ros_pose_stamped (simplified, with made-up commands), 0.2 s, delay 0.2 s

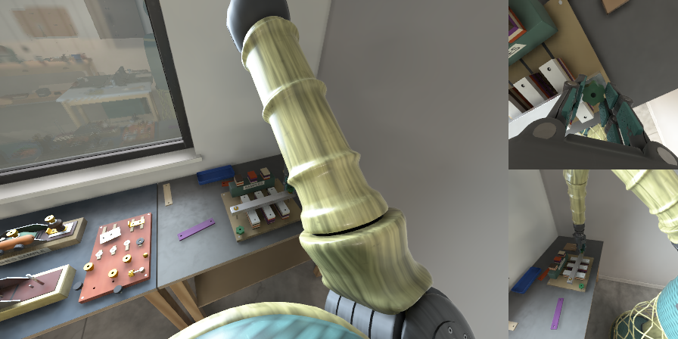R 570 -556 115, 0 0 -100, -85 -52 0, 34. Base. Camera 122 -48 758, 65 -43 -63, -55 -83 0
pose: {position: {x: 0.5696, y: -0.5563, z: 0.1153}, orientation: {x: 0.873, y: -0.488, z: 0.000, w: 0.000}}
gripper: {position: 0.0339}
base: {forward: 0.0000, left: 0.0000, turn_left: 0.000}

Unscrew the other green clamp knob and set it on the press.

pose: {position: {x: 0.5699, y: -0.5568, z: 0.1149}, orientation: {x: 0.909, y: -0.417, z: -0.001, w: 0.000}}
gripper: {position: 0.0249}
base: {forward: 0.0001, left: 0.0000, turn_left: 0.000}
